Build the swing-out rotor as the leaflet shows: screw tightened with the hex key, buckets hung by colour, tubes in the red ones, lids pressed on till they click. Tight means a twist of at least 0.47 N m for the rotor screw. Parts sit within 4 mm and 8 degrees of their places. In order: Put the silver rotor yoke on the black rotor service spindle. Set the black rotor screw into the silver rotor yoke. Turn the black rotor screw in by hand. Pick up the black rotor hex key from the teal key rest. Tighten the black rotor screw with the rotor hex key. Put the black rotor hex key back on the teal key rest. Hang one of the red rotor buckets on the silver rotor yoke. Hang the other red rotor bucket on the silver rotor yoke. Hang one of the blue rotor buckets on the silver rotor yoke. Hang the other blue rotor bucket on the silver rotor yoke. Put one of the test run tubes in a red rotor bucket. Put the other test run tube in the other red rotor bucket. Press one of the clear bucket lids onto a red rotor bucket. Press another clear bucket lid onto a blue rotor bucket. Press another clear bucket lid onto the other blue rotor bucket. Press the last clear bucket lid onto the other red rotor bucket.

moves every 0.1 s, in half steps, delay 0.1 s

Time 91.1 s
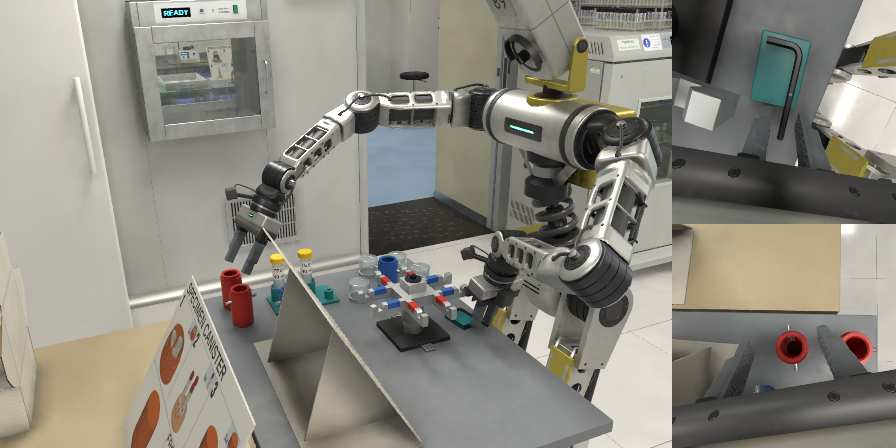C521 R439646557455583469443500582070e512575621 L573679545483596523587504549026e596609464

R498504500500502500500
hold
hold
hold
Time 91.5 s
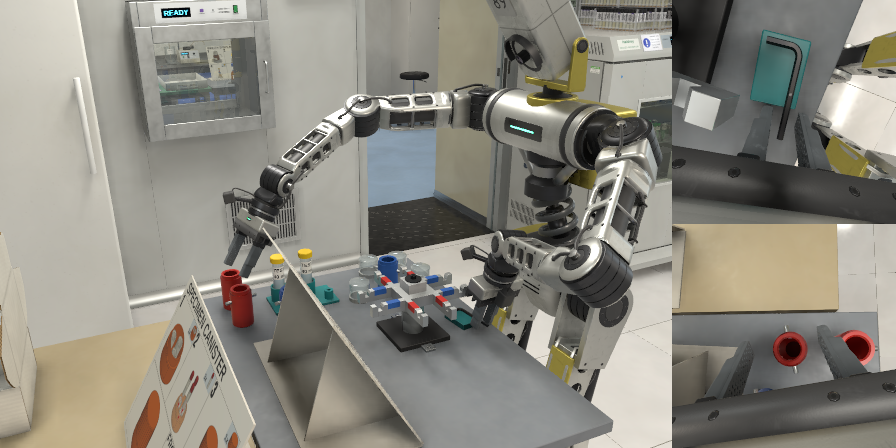C521 R438647557455584470445500583070e512576621 L573679545483596523587504549026e596609464

R502508500500498500500 L502494498
R502520502502496500500 L502484494
R502534502502496500500 L505470486500496502500
R502546500500496500500 L507460478500490502540
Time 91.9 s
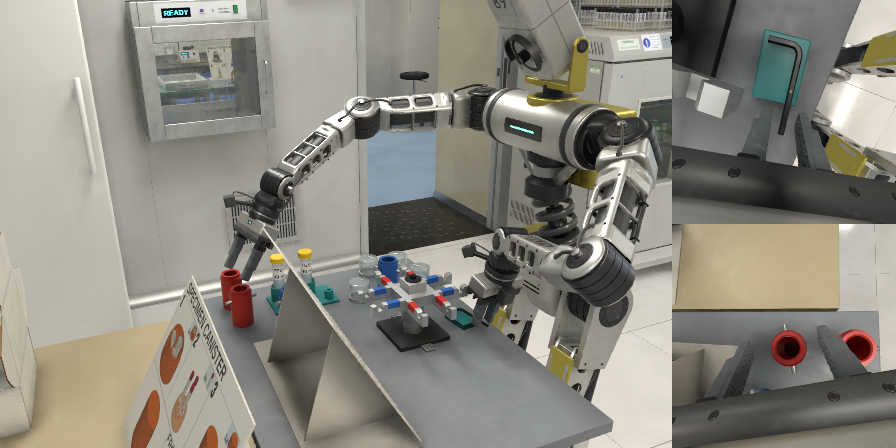C521 R439652558455584469443500582070e512578620 L574675543482596522586505550026e597607462

R500546500 L508458464500482500540
R500538500 L506462454502474502540
R500526500 L495472448502470502519
R500516500500500500460 L481482443502466502500
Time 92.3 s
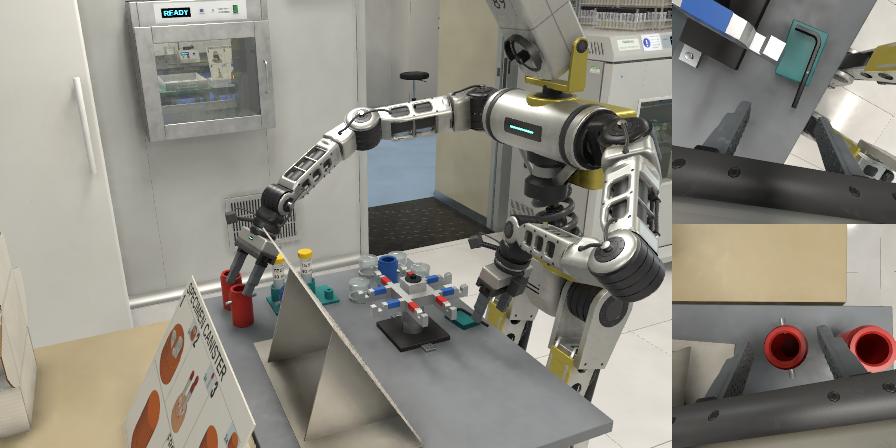C521 R439660558456584469442500581070e513584618 L574667534477595520576505565080e607601455

R500508500500500500460 L471484442502464504500
R500502500500500500460 L467478444502466504500e535472482
R500502500500500500490 L465468446502466504500e525466483
R500502500500500500490 L464462448502466504500
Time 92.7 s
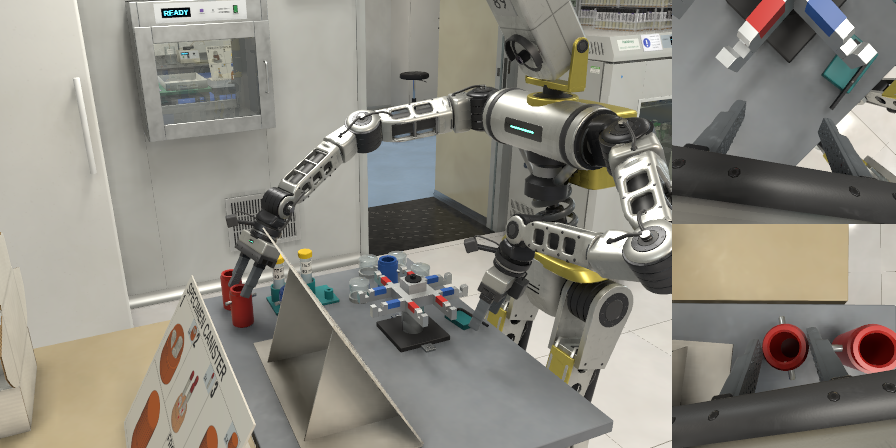C521 R439661558455584469442500581050e513585618 L567661521470594514555506583080e615595450

R500502500500500500490 L464458450502466502500
L466456452502466502500
L470452454502466504500
L472448457502466504500
